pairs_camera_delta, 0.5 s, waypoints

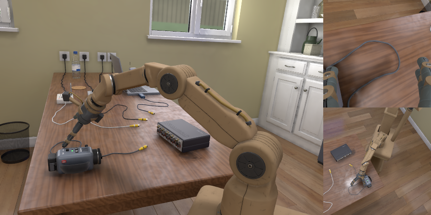R -287 72 784, -65 60 47, 4 -59 81, 106, tips 0 -64 122, 10 62 123, -10 62 123. Camera 402, 6 -95 -30

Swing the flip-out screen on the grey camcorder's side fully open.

position x=+1 y=-4 z=+17 rotation rx=+0.5 ry=+0.0 rz=-0.1 thumb thumb_x=+0 thumb_y=+1 thumb_z=+0 index index_x=+0 index_y=+0 index_z=+0 middle middle_x=+0 middle_y=+0 middle_z=+0
